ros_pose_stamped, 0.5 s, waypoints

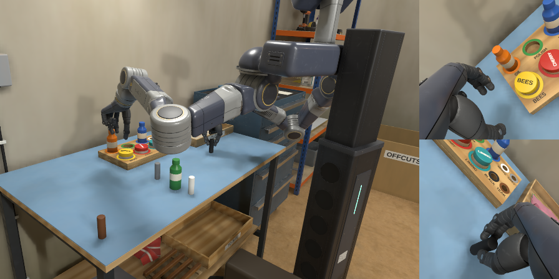R 434 83 61, 0 0 -100, 84 54 0, 13, tips 15 32 124, 23 61 125, 6 61 125, -10 42 57, -22 42 51. L 456 478 153, 0 1 -100, -98 -19 -1, 56, tips 15 -11 124, 24 -82 125, 7 -82 125, -10 -40 66, -21 -39 60. Base. Camera -520 827 501, 75 -57 -33, -59 -81 7
right_pose: {position: {x: 0.4340, y: 0.0833, z: 0.0606}, orientation: {x: -0.480, y: -0.877, z: -0.001, w: 0.001}}
right_gripper: {position: 0.0132}
right_thumb: {thumb_x: 0.0154, thumb_y: 0.0324, thumb_z: 0.1244}
right_index: {index_x: 0.0232, index_y: 0.0606, index_z: 0.1252}
right_middle: {middle_x: 0.0057, middle_y: 0.0606, middle_z: 0.1251}
right_ring: {ring_x: -0.0096, ring_y: 0.0419, ring_z: 0.0567}
right_little: {little_x: -0.0217, little_y: 0.0417, little_z: 0.0514}
left_pose: {position: {x: 0.4561, y: 0.4780, z: 0.1529}, orientation: {x: -0.771, y: 0.636, z: 0.000, w: 0.004}}
left_gripper: {position: 0.0557}
left_thumb: {thumb_x: 0.0150, thumb_y: -0.0112, thumb_z: 0.1243}
left_index: {index_x: 0.0241, index_y: -0.0816, index_z: 0.1254}
left_middle: {middle_x: 0.0066, middle_y: -0.0822, middle_z: 0.1251}
left_ring: {ring_x: -0.0096, ring_y: -0.0400, ring_z: 0.0655}
left_little: {little_x: -0.0212, little_y: -0.0386, little_z: 0.0598}
base: {forward: 0.0000, left: 0.0000, turn_left: 0.000}

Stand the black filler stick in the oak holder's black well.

right_pose: {position: {x: 0.4528, y: 0.1005, z: 0.0956}, orientation: {x: -0.486, y: -0.874, z: 0.000, w: -0.002}}
right_gripper: {position: 0.0005}
right_thumb: {thumb_x: 0.0156, thumb_y: 0.0404, thumb_z: 0.1223}
right_index: {index_x: 0.0226, index_y: 0.0572, index_z: 0.1243}
right_middle: {middle_x: 0.0056, middle_y: 0.0560, middle_z: 0.1233}
right_ring: {ring_x: -0.0097, ring_y: 0.0421, ring_z: 0.0567}
right_little: {little_x: -0.0213, little_y: 0.0417, little_z: 0.0513}
left_pose: {position: {x: 0.4557, y: 0.4781, z: 0.1531}, orientation: {x: -0.774, y: 0.633, z: 0.001, w: 0.003}}
left_gripper: {position: 0.0562}
left_thumb: {thumb_x: 0.0152, thumb_y: -0.0115, thumb_z: 0.1242}
left_index: {index_x: 0.0240, index_y: -0.0818, index_z: 0.1254}
left_middle: {middle_x: 0.0066, middle_y: -0.0823, middle_z: 0.1251}
left_ring: {ring_x: -0.0096, ring_y: -0.0400, ring_z: 0.0651}
left_little: {little_x: -0.0210, little_y: -0.0386, little_z: 0.0598}
base: {forward: 0.0003, left: -0.0005, turn_left: 0.000}
